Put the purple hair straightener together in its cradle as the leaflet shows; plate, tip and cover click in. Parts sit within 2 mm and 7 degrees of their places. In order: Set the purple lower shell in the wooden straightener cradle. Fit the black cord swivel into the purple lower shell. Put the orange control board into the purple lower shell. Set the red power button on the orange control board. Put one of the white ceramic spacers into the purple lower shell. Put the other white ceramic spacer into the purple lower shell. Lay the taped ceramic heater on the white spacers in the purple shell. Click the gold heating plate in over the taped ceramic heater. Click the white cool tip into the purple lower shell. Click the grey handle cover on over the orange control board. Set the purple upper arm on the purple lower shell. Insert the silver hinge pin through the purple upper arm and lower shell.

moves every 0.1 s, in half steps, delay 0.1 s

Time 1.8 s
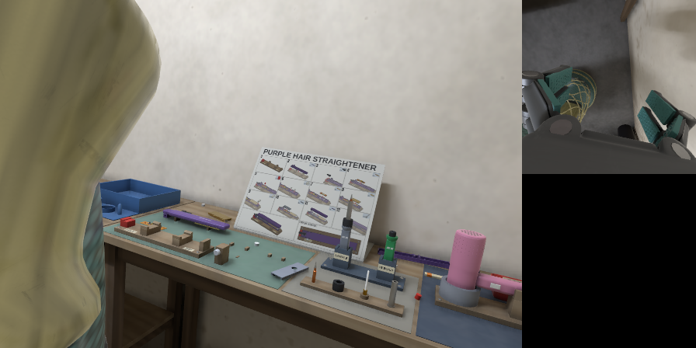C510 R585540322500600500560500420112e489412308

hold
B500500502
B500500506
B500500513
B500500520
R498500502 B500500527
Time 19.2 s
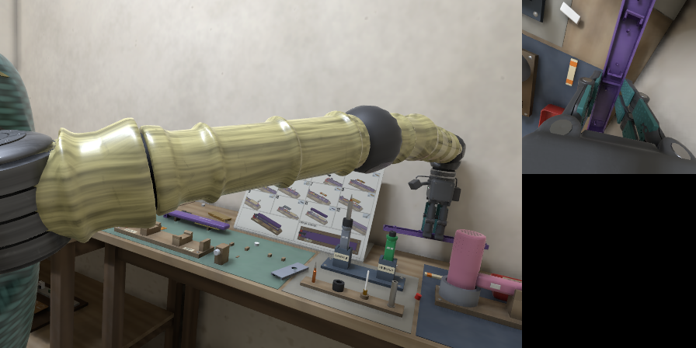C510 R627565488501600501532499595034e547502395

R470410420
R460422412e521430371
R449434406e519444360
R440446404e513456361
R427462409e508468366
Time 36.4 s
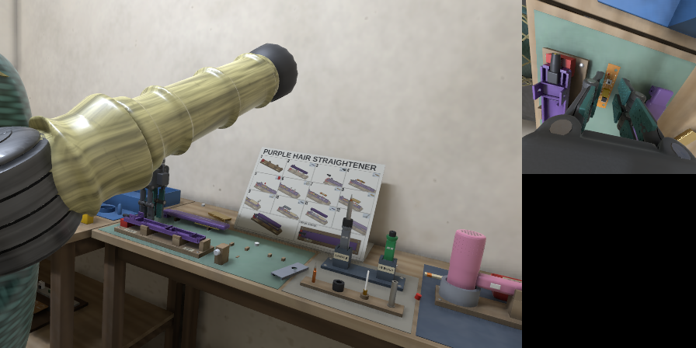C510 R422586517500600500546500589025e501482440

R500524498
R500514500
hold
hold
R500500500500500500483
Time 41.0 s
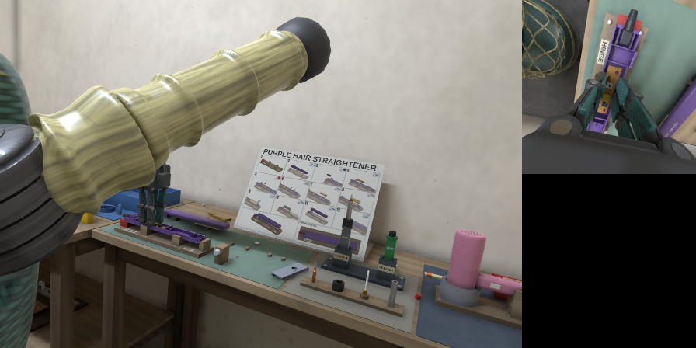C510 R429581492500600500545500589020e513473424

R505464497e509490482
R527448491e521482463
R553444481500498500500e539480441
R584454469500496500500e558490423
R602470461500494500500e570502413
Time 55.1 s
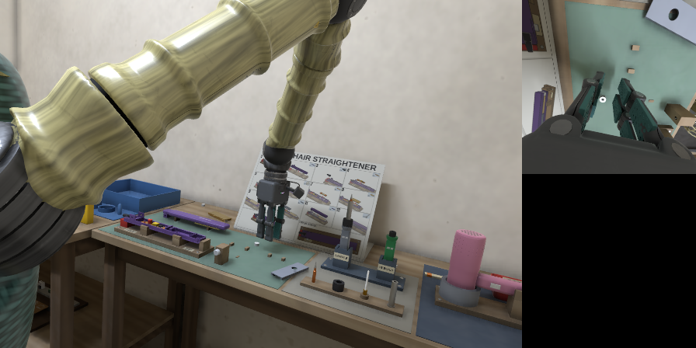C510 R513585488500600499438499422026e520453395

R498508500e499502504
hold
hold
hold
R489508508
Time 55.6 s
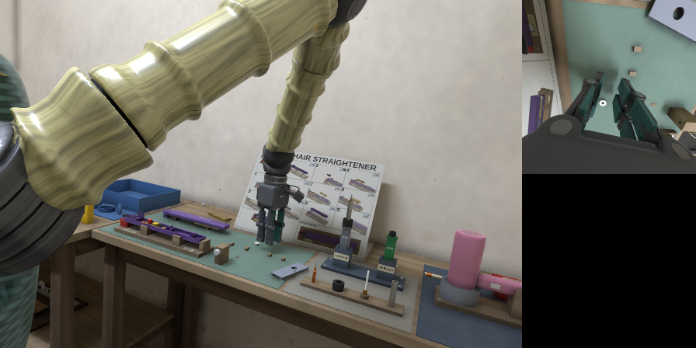C510 R512586488500600499438500422026e520453396

R481518516
R477524519502502500500
R481524516
R487518507
R495512503e502508508
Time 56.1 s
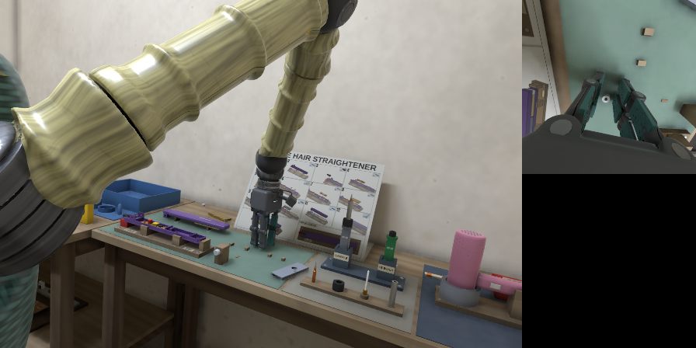C510 R508591492500600500437500422026e517455402

Re504506501
hold
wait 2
R500500500
R500502500
hold
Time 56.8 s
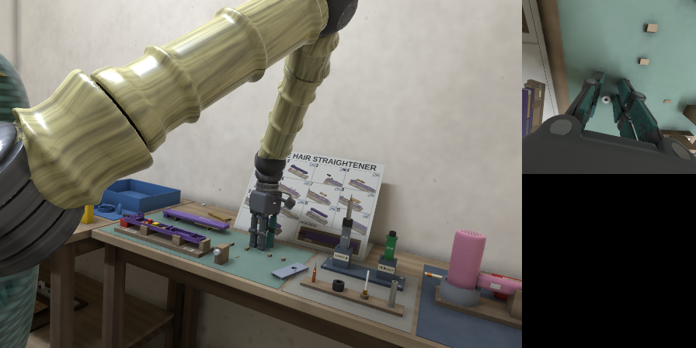C510 R508592492500600500437500422026e518455402

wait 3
R500502500
hold
hold
R502498500
R502496500498500498490
R500496500500498498484
hold
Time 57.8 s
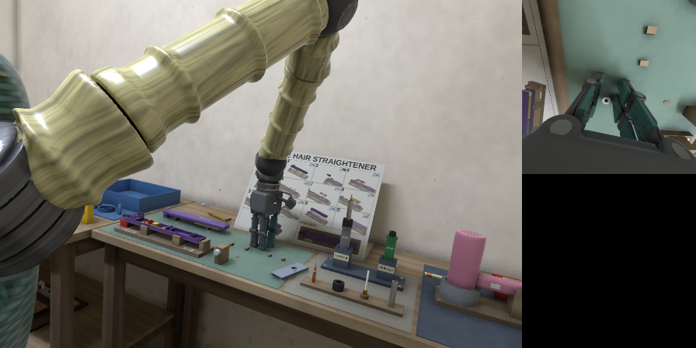C510 R508592492501600500438500422014e517455402

R500498498500500500500
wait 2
R498500500500500500497
R498500500500500500497
R498500500500500500497
R500496500500500500497
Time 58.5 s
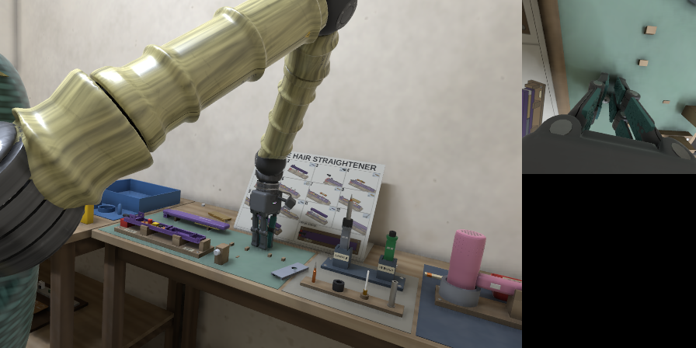C510 R508591492500600500438500422012e517455402

R500482500500500500497
R496464501500500500497e500486482
R477444496500498500497e493472475
R455434489500496500497e480460471
R425440482500494500497e467454478
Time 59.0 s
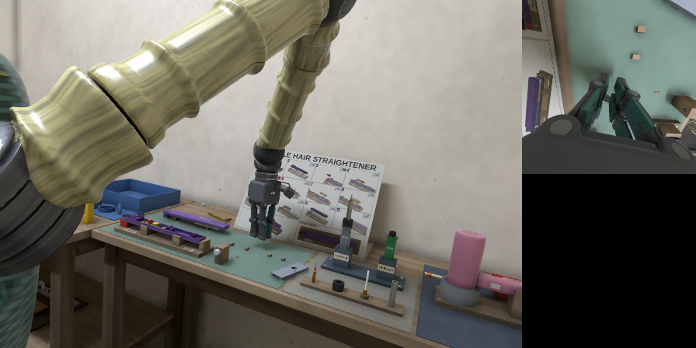C510 R504581491501600500439501421012e515449397

R399458475498492500497e459456490
R386478472498490500497e453460501
R382492473500488500497e453466509
R382498471500486500497e452472516
R384502472498486502497
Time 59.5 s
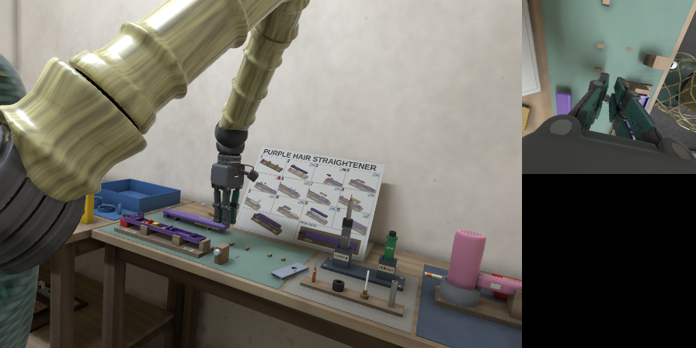C510 R474575484501600500447501415012e502439398

R395506476498488502497
R412510479500490502497e459486520
R438512486500492502497e475496517
R465512491500494502497e489502515
R485510497500498502497e498504509
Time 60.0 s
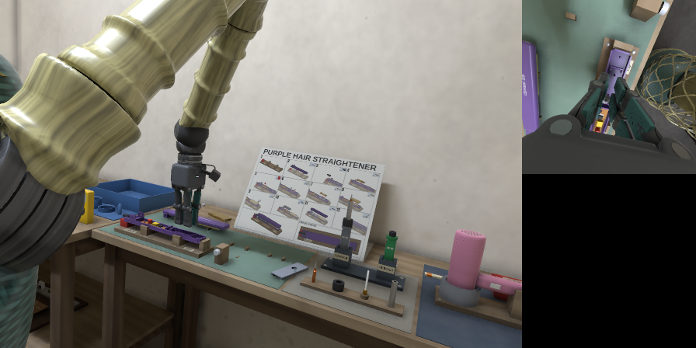C510 R454577479501600500455500411012e492435403

R496506499500500500497
R498504500498500500497
hold
R500500500500500500497
hold
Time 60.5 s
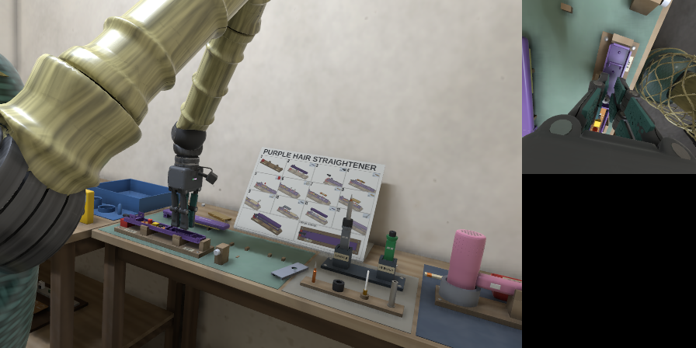C510 R454578479500600500455500411012e492436404

R500500500
R500508500
R498514500
R498512500
R500508500502500500497
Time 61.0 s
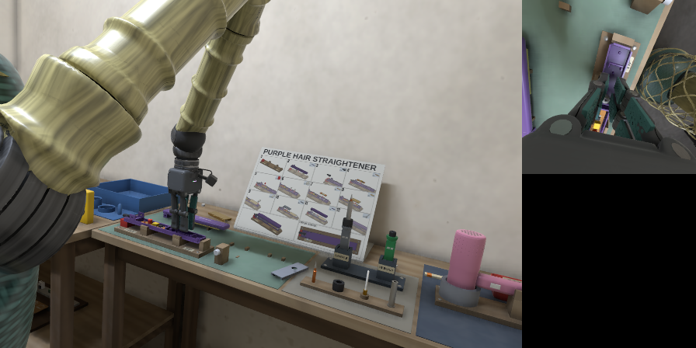C510 R453580479500600500455500411012e491436405

R500506500502500500497
R500506498500500500500
R500504498498500500497
R500502500
R500500500500500500497
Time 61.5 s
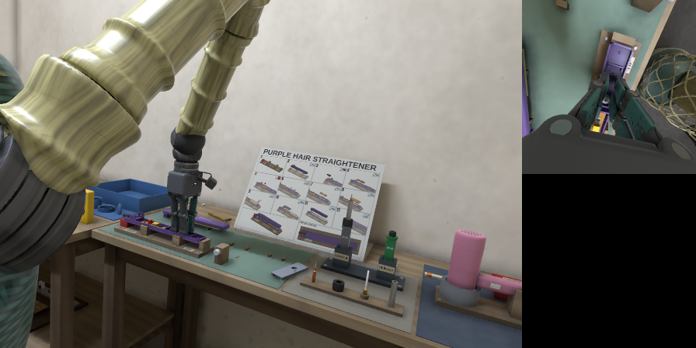C510 R453581479500600500455500411012e491436406

hold
R498500500500500500510
R500500500500500500508
R500500500
hold
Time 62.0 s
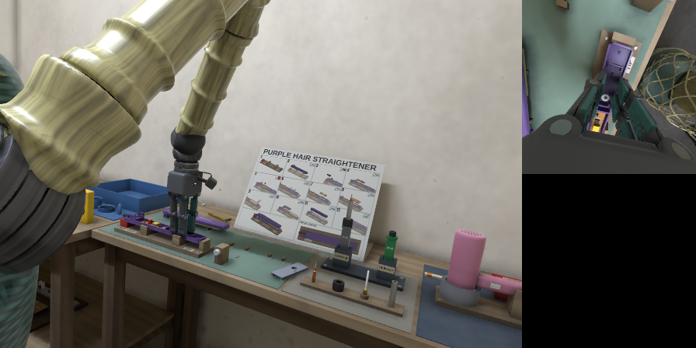C510 R453581479500600500455500411021e491436406

hold
hold
R500484500e508498488
R499468506e511494482
R500456531e506496491
R500456561500502500500e500506510
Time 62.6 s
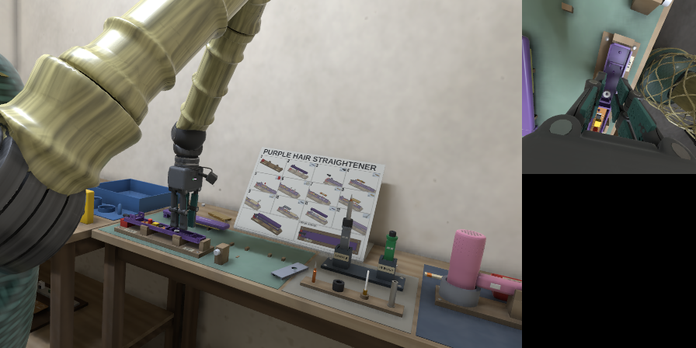C510 R454576481500600500455500411020e492435404

R500470592500506500500e495522536
R499484608500508500503e489532555
R499492616500512500503e481538567
R501496618502514500500e475542570
R501500616502516500500e473544569
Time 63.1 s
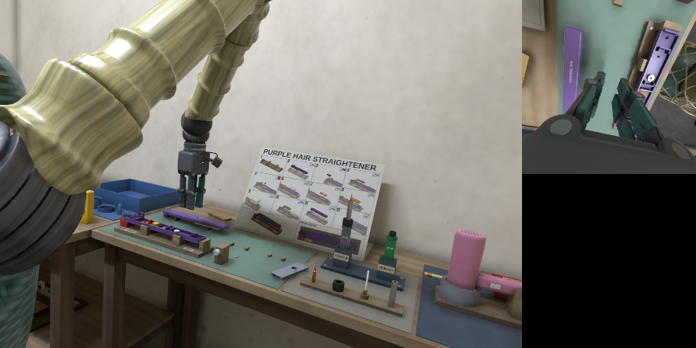C510 R454571509500600499447500415023e489444418

R499500616502516500500e469548569
R499500618502516500500e466552572
R499502618502518500503e465556570
R499502618502518500500e463562571
R501504618502518500500e459568569
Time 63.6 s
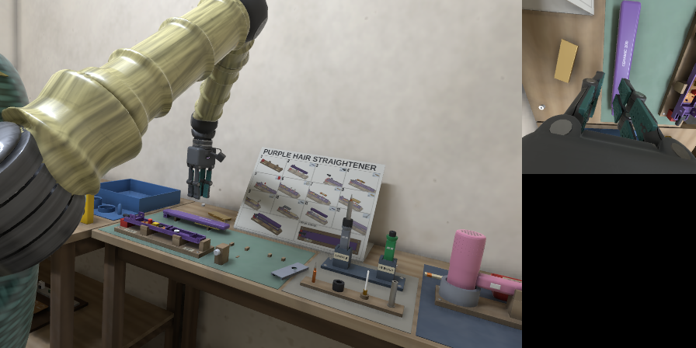C510 R454571541500600499434499425026e480459437

R501508616502518500500e455576570
R501516616502518500500e453588571
R502526614504516497500e451602573
R504538609504514497500
R503550587502512500500
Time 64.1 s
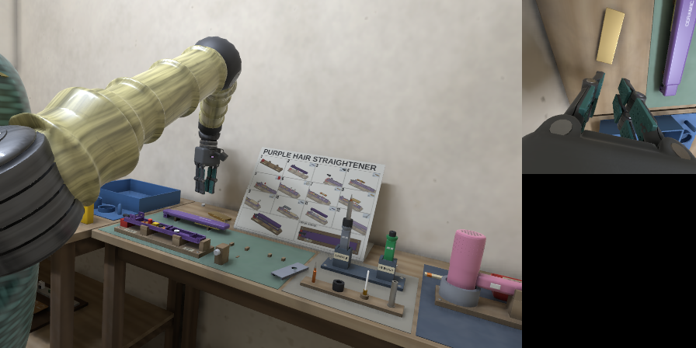C510 R455576571500600499424499436026e468486457

R505554564502510500500
R506544538504508499500
R504530520
R501516506502502498500
R500510502
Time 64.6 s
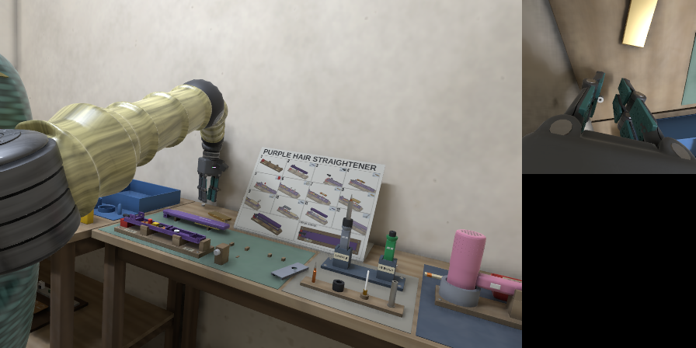C510 R456586581500600500420500440026e461502464

R500504502
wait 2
R500500500
hold
R502500500
hold
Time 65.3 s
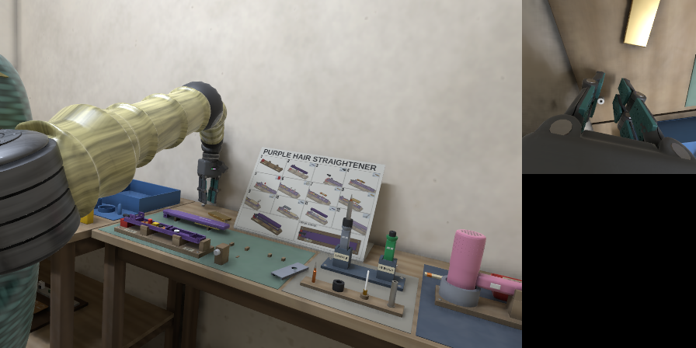C510 R456586581500600500420500440026e461503464

hold
hold
R494508509503500495500
R487516519507500493500
R484522522508500490500
R489522518506500491500
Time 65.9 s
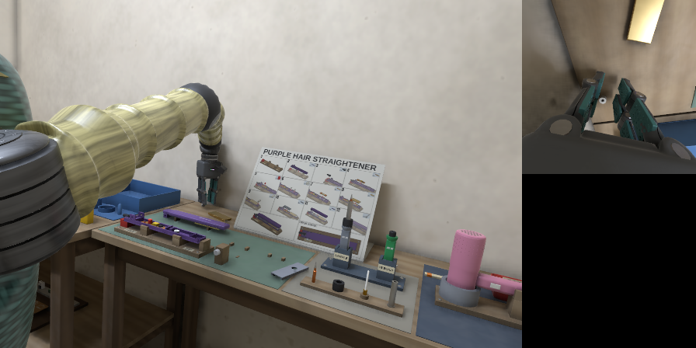C510 R455589584504600503420505440026e457505466

R496516511505500495500
R497510505
R500504500
hold
hold
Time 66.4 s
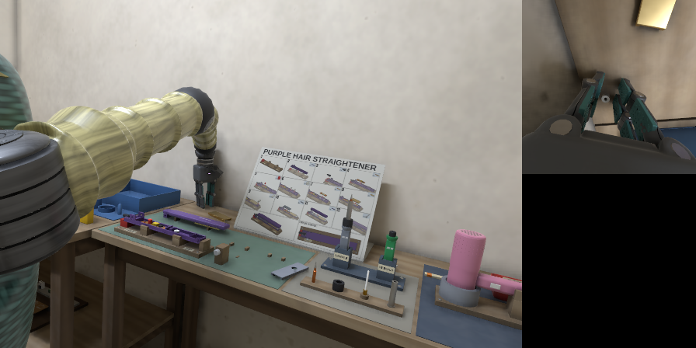C510 R454592586507600506420509441026e456506466

hold
R500500500
R500502500
hold
hold
R500502500
R500504500
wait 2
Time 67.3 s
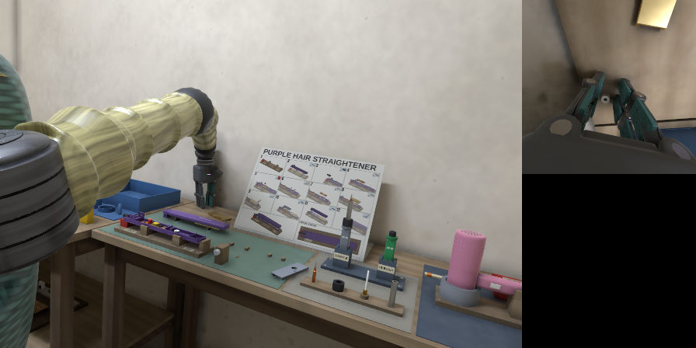C510 R454592586507600506420509441026e456507466

R500500500
R500498500500500498483
R500496500
hold
hold
hold
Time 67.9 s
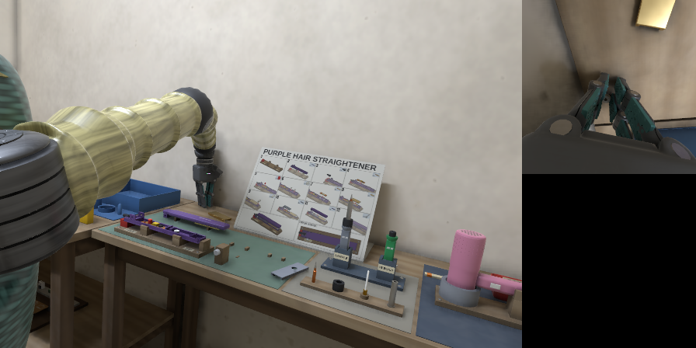C510 R454592586508600505420509441013e455506466

R500500500500500500496
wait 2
R500482498
R499462494
R497444476500496500500e523440481
R496438458498488502500e536414468
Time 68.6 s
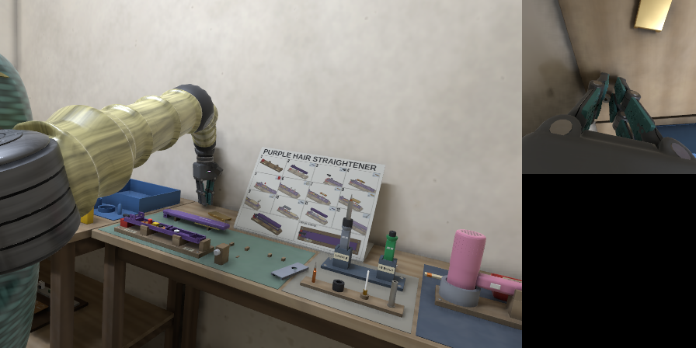C510 R454587585508600505420510440013e457500464

R496444440498476502500e544398456
R498456429498462502500e551402449
R500468420498446500500e560412445
R502474416496434503500e570428443
R501482414495420503500e578448443
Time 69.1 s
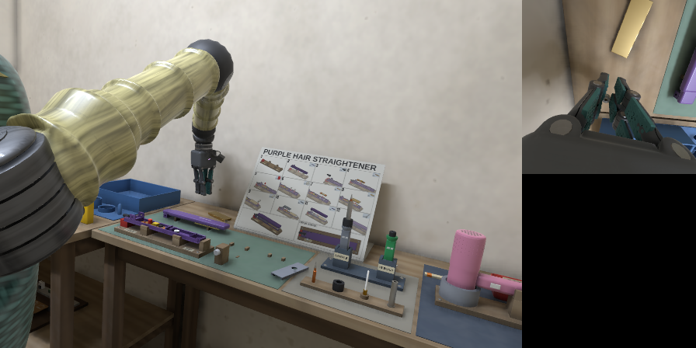C510 R453575567505600508445509417013e472474451

R501490412494408501500e585464444
R501496414496400501500e589478445
R503496414496396501500e589490447
R503498412494396501500e585500448
R503500412494396501500e582508451
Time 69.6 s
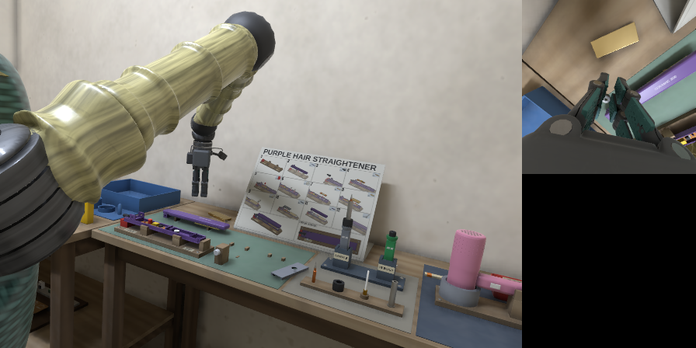C510 R453572544499600507529507405013e494468435

R503502412494396499500e578512452
R503502412496394499500e574514453
R503502412496394499500e568518454
R503500414496396499500e564518454
R503502414498396498500e558518456
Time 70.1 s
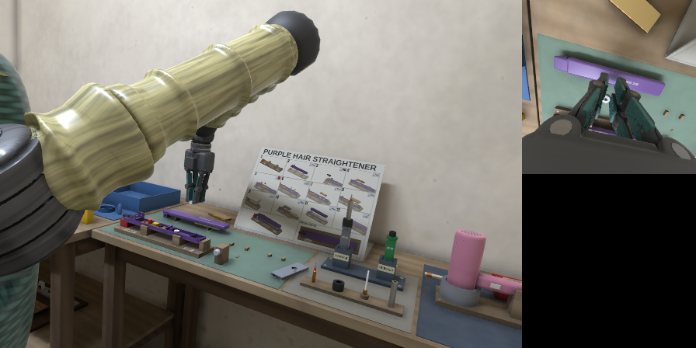C510 R454572521497600502595504470013e513471422

R503502414498396498500e556518454
R503502412498398498500e556522452
R503502414498402498500e552520453
R503504414500412498500e547516452
R502504416500424500500e543514451
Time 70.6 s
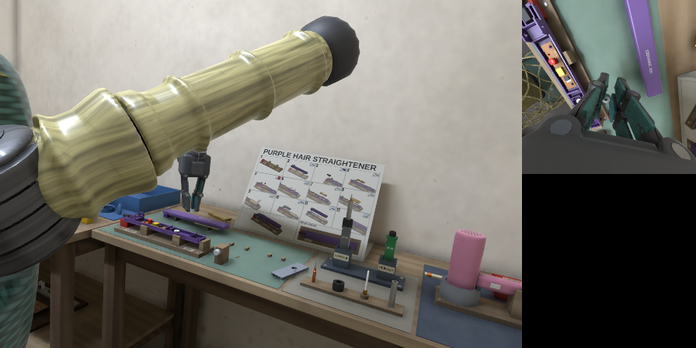C510 R454572497499600500581501558013e528475409

R502510416498438500500e541514451
R503516424498452500500e535514458
R502520447500470500500e523512473
R500520469500484500500e512510487
R499516486498492498500e504508499
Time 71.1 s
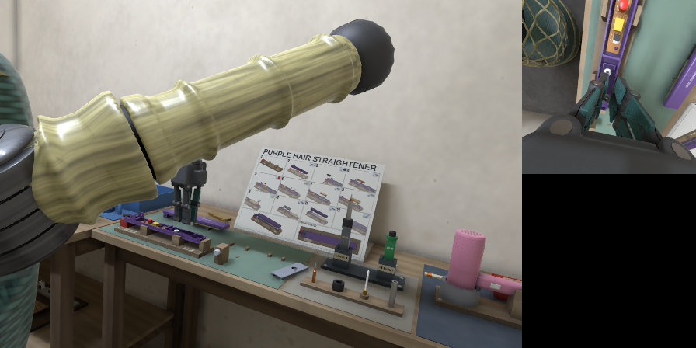C510 R455576479499600500548500588013e535478399

R499508496498496500500
hold
hold
hold
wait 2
R498500500
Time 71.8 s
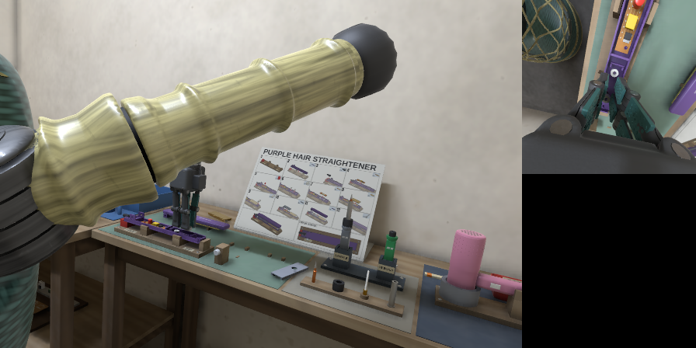C510 R455577478499600499545501589013e536479399

hold
hold
hold
R502508502502500498500
R505514503
R503514504
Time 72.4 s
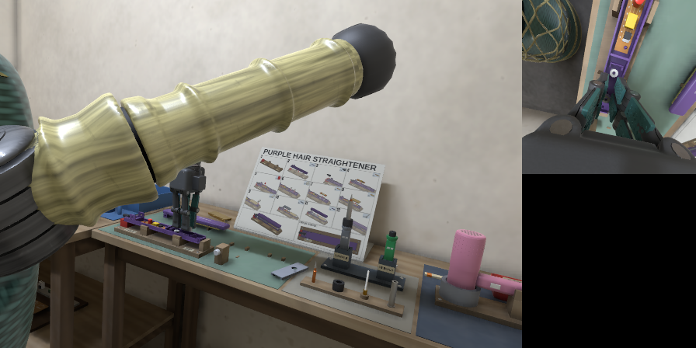C510 R455579478500600500545500589013e535479400

R500512502
R500510500
R500506500
R500504500
hold
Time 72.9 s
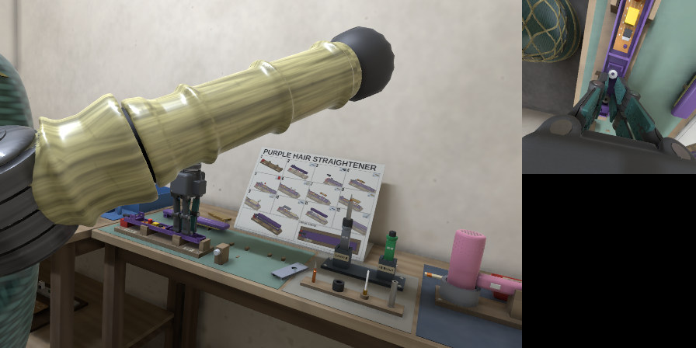C510 R455581478500600500545500589013e535480401

hold
R500500500500500500510
R500500500500500500508
hold
hold
hold
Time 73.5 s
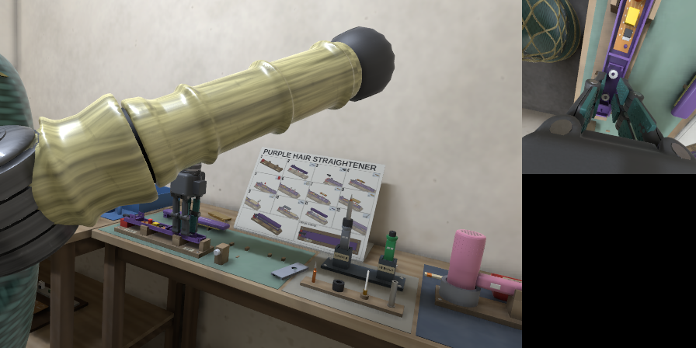C510 R455581478500600500545500589021e536480401

hold
R498482500
R502460500e501486485
R513434504e505480473
R530418508e507474462
R558414517e514478450
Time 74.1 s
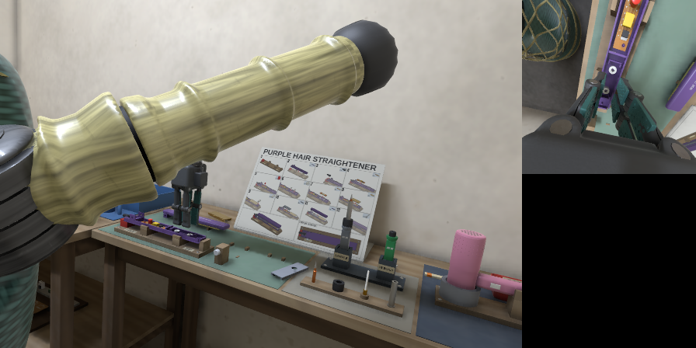C510 R457571479500600500545499589021e536476395

R584426522e522492447
R605442526e526504448
R613458526e525512454
R617472525e525516460
R619482525500498500503e522518467
